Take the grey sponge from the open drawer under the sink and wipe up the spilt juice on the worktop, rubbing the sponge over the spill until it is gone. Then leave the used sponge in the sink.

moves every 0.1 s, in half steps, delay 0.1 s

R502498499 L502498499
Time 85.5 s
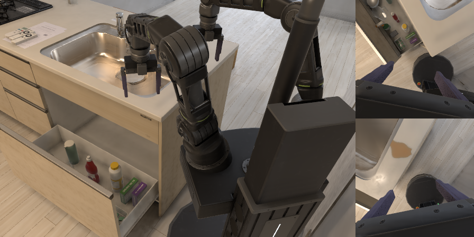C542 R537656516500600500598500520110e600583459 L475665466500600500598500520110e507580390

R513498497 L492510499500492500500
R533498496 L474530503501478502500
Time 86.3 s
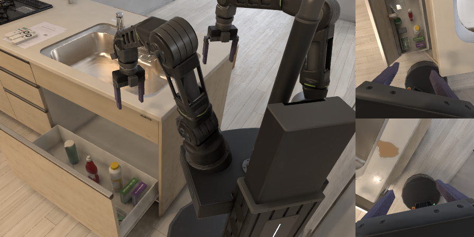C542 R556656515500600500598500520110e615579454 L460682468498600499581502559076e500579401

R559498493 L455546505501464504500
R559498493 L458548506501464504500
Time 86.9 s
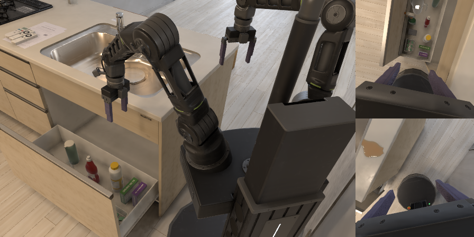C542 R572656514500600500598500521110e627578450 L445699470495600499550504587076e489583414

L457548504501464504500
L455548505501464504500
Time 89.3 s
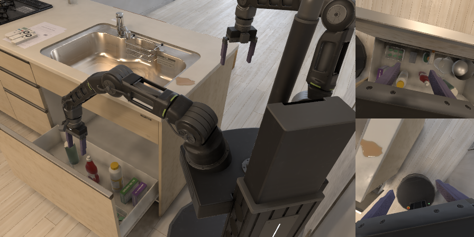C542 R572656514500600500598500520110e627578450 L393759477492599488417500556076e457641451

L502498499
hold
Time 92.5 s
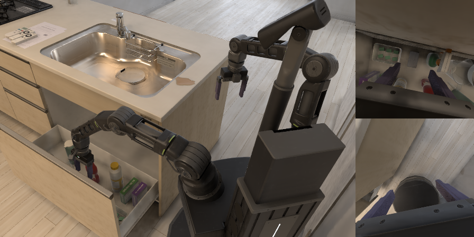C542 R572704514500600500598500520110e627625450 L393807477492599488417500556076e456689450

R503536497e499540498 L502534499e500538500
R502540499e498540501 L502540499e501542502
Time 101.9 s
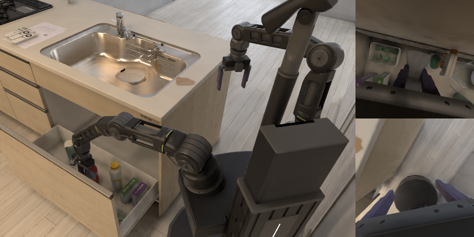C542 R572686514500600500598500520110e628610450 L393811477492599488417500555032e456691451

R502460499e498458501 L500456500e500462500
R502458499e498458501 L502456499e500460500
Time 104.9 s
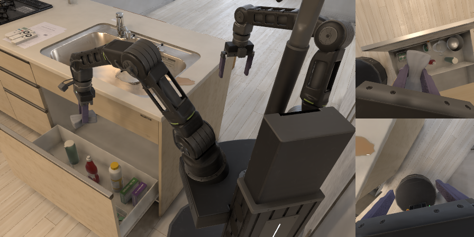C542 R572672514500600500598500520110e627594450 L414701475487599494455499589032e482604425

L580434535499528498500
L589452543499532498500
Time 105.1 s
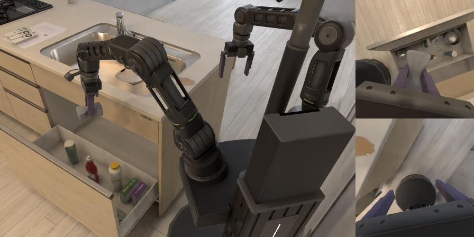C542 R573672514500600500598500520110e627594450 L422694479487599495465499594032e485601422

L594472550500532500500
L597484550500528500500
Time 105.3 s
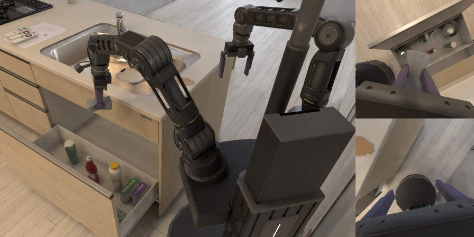C542 R573672514500600500598500520110e627594450 L432691485486599497477500597032e488600420

L597494553500526500500
L597498553500526500500
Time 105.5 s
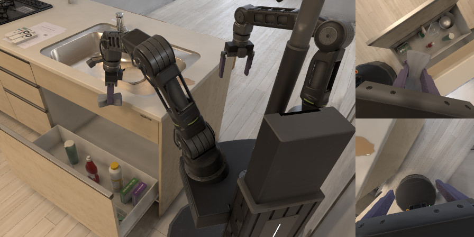C542 R573672514500600500598500520110e627594450 L443690491485599498487500599032e490599419

L597500553499526498500
L597500553499526498500
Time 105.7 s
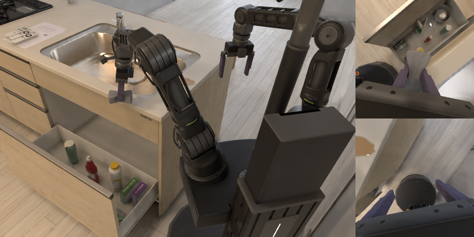C542 R573672514500600500598500520110e627594450 L456690498485599499499501600032e491599421

L597500553502526499500
L597498553502526499500
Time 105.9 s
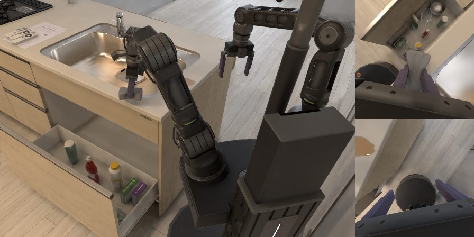C542 R573672514500600500598500520110e627594450 L464690503485599501507500600032e492599423

L597498553502526499500
R500498497 L595500554500526500500
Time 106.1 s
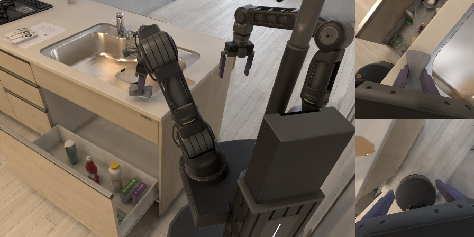C542 R573672514500600500598500520110e627594450 L474690509486599502517500599032e493599427

L595500554500526500500e504510543
L597500553502526499500
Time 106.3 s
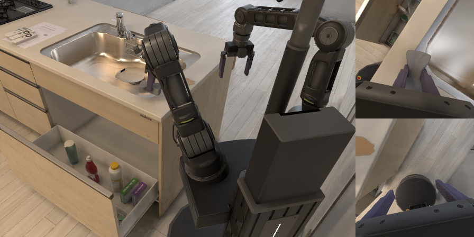C542 R572672514500600500598500520110e627594450 L485691515486599503527501596032e493600432

L597500553502526499500
L597500553500526500500
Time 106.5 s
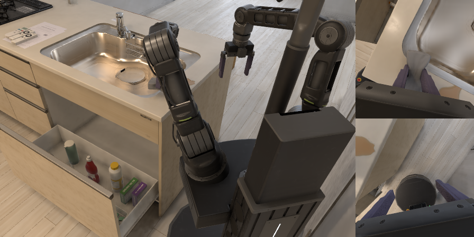C542 R572672514500600500598500520110e627594450 L498691523487599505538501592032e494601437

L594500552500526500500
L590502551502526499500
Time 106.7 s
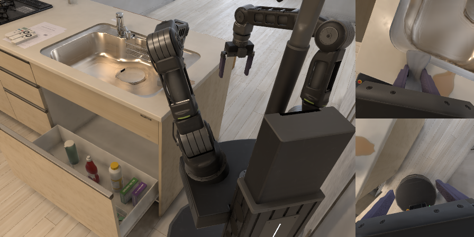C542 R573672514500600500598500520110e627594450 L506691528487599505545501589032e497603444

L573516539502522499500
L553532527502514499500
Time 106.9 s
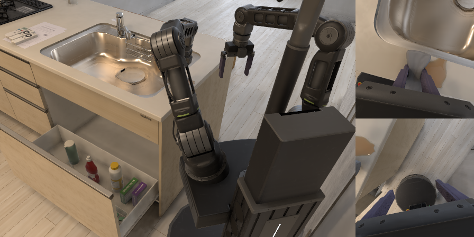C542 R573672514500600500598500520110e627594450 L514692533488599507553501585032e499605449

L530540514
L512538506
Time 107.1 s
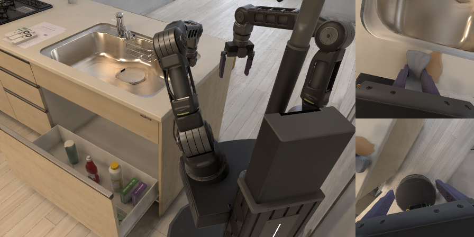C542 R573672514500600500598500520110e627594450 L518698535488599507555501584032e500607452

L503522500
L500508497
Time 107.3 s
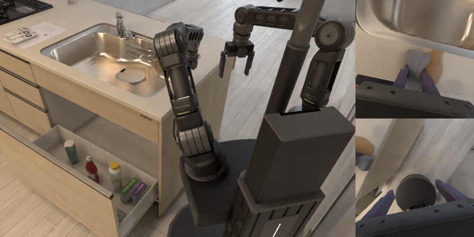C542 R573672514500600500598500520110e627594450 L518699535488599508555500584032e501607453

L500504497500502500500
hold
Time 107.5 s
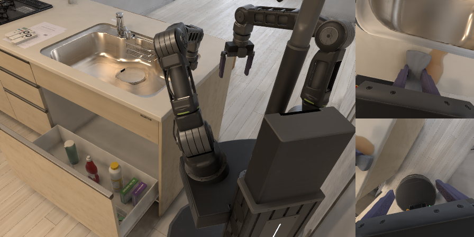C542 R573672514500600500598500520110e627594450 L518700535488599508555500583032e500607453

L500502497500500500500
L501502502
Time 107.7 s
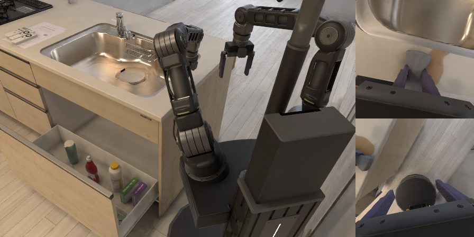C542 R573672514500600500598500520110e627594450 L518700535488599508555500583032e501607453

L512502518
L527502537
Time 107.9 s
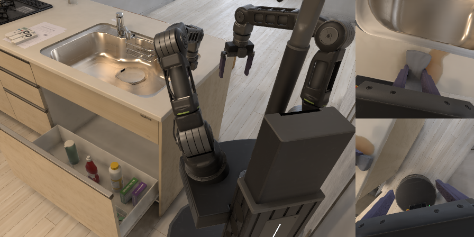C542 R573672514500600500598500520110e627594450 L519700537488599507555500583032e501608455

L537502552
L538502557
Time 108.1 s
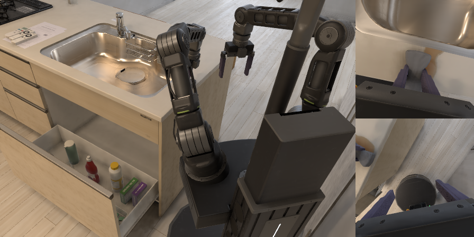C542 R573672514500600500598500520110e627594450 L523700542488599507555501583032e504612460

L531502560
L515502557
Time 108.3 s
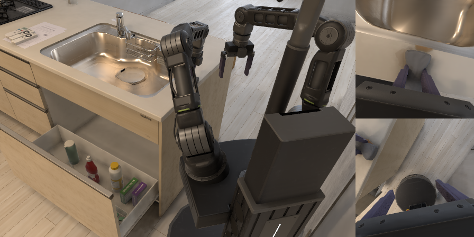C542 R573672514500600500598500520110e627594450 L526700549488599507555501583032e508616466

L484502531
L454500501
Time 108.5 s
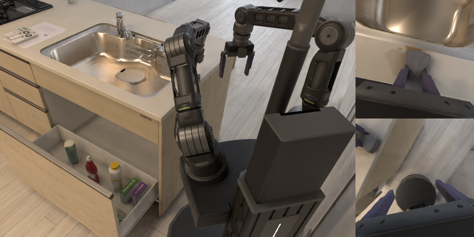C542 R573672514500600500598500520110e627594450 L526700553488599507555501583032e509618468

L446500472e460480470
L451502449
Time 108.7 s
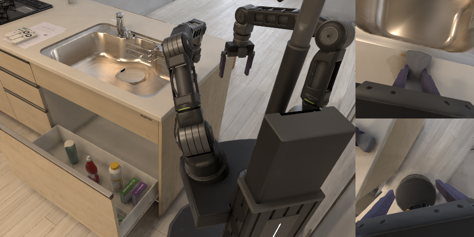C542 R573672514500600500598500520110e627594450 L520700551489599508555499583032e505616465

L455502438
L464500437
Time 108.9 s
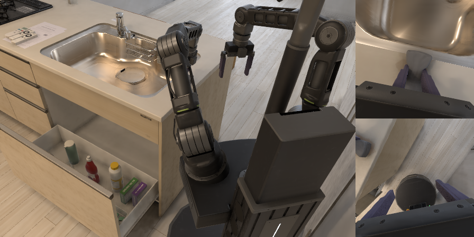C542 R573672514500600500598500520110e627594450 L516700545488599509556499583032e501612460

L497502446
L532502464
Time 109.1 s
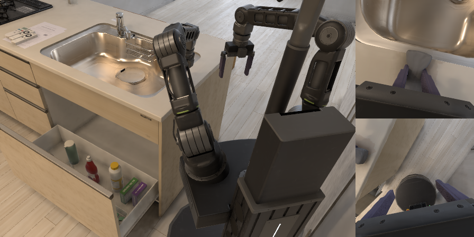C542 R572672514500600500598500520110e627594450 L515700539488599509555499583032e500609455

L547502501
L546502535
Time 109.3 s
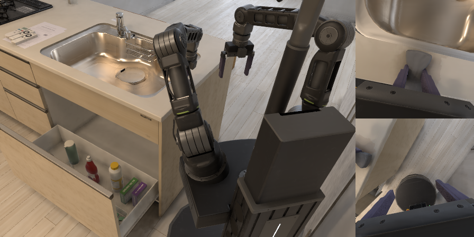C542 R572672513500600500598500520110e627594450 L521700540488599508555500583032e501609456

L544502554
L538502559
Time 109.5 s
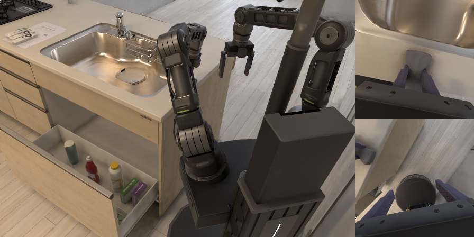C542 R573672514500600500598500520110e627594450 L524700544488599507555501583032e505613462

L517500559
L491500549
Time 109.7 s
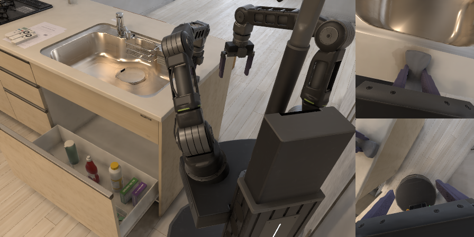C542 R573672514500600500598500520110e627594450 L526700551488599507555501583032e508617467

L469502515
L454502478
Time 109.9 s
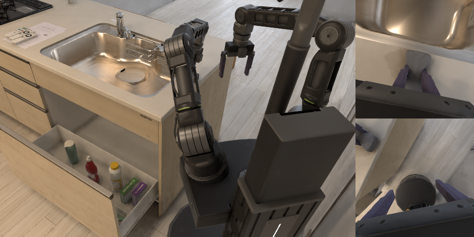C542 R573672514500600500598500520110e627594450 L524700553489599507555500583032e507618468

L448500452
L452500441
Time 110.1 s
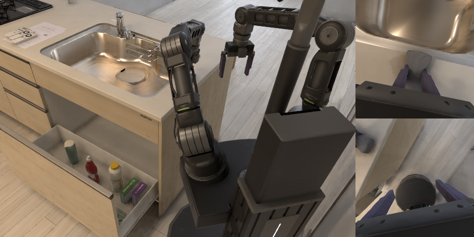C542 R573672514500600500598500520110e627594450 L517700547488599509555499583032e504615463

L458502442
L464502449
